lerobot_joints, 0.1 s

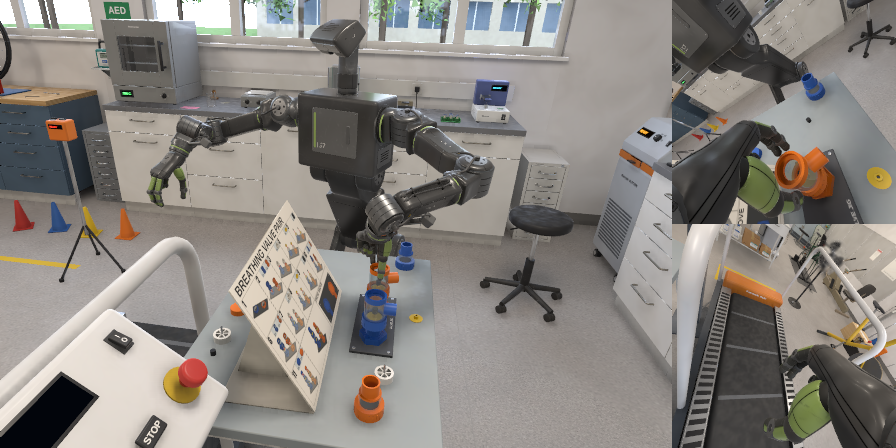R joints 21 68 -14 120 -128 78 -137, 455 -363 181, 1 3 -100, 99 -15 1, 64, tips 15 7 124, 24 86 126, 6 86 125, -10 41 66, -22 39 59. L joints 75 55 -81 82 114 -105 -117, 408 311 131, -1 0 -100, 83 55 0, 56, tips 15 -11 124, 24 -82 125, 7 -82 125, -10 -41 62, -21 -39 56. Torso joints 460. Base. Camera 1289 674 692, -79 -44 -43, -50 87 3
{"right_j1.pos": 21.2, "right_j2.pos": 68.3, "right_j3.pos": -13.7, "right_j4.pos": 120.3, "right_j5.pos": -127.9, "right_j6.pos": 78.3, "right_j7.pos": -137.2, "right_grip.pos": 66, "right_thumb_x.pos": 14.9, "right_thumb_y.pos": 7.2, "right_thumb_z.pos": 124.3, "right_index_x.pos": 23.9, "right_index_y.pos": 85.9, "right_index_z.pos": 125.6, "right_middle_x.pos": 5.9, "right_middle_y.pos": 86.0, "right_middle_z.pos": 125.2, "right_ring_x.pos": -10.2, "right_ring_y.pos": 40.6, "right_ring_z.pos": 65.6, "right_little_x.pos": -21.7, "right_little_y.pos": 39.5, "right_little_z.pos": 59.1, "left_j1.pos": 75.0, "left_j2.pos": 55.1, "left_j3.pos": -80.6, "left_j4.pos": 81.8, "left_j5.pos": 114.4, "left_j6.pos": -104.5, "left_j7.pos": -117.1, "left_grip.pos": 59, "left_thumb_x.pos": 14.9, "left_thumb_y.pos": -10.7, "left_thumb_z.pos": 124.4, "left_index_x.pos": 24.0, "left_index_y.pos": -82.2, "left_index_z.pos": 125.3, "left_middle_x.pos": 6.5, "left_middle_y.pos": -82.2, "left_middle_z.pos": 125.2, "left_ring_x.pos": -10.0, "left_ring_y.pos": -40.5, "left_ring_z.pos": 62.2, "left_little_x.pos": -21.2, "left_little_y.pos": -39.4, "left_little_z.pos": 56.4, "t1.pos": 460.2, "forward.pos": 0.0, "left.pos": 0.0, "turn_left.pos": 0.0}

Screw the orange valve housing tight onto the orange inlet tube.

{"right_j1.pos": 21.2, "right_j2.pos": 68.3, "right_j3.pos": -13.7, "right_j4.pos": 120.3, "right_j5.pos": -127.9, "right_j6.pos": 78.3, "right_j7.pos": -137.2, "right_grip.pos": 66, "right_thumb_x.pos": 15.0, "right_thumb_y.pos": 7.2, "right_thumb_z.pos": 124.3, "right_index_x.pos": 23.9, "right_index_y.pos": 86.1, "right_index_z.pos": 125.6, "right_middle_x.pos": 5.9, "right_middle_y.pos": 86.1, "right_middle_z.pos": 125.3, "right_ring_x.pos": -10.3, "right_ring_y.pos": 40.6, "right_ring_z.pos": 65.2, "right_little_x.pos": -21.5, "right_little_y.pos": 39.5, "right_little_z.pos": 59.1, "left_j1.pos": 74.6, "left_j2.pos": 56.0, "left_j3.pos": -80.0, "left_j4.pos": 82.1, "left_j5.pos": 115.2, "left_j6.pos": -102.9, "left_j7.pos": -114.4, "left_grip.pos": 59, "left_thumb_x.pos": 14.9, "left_thumb_y.pos": -10.3, "left_thumb_z.pos": 124.4, "left_index_x.pos": 23.9, "left_index_y.pos": -82.9, "left_index_z.pos": 125.2, "left_middle_x.pos": 6.5, "left_middle_y.pos": -82.8, "left_middle_z.pos": 125.3, "left_ring_x.pos": -10.0, "left_ring_y.pos": -40.4, "left_ring_z.pos": 63.5, "left_little_x.pos": -21.3, "left_little_y.pos": -39.6, "left_little_z.pos": 58.3, "t1.pos": 460.2, "forward.pos": 0.1, "left.pos": -0.1, "turn_left.pos": 0.0}
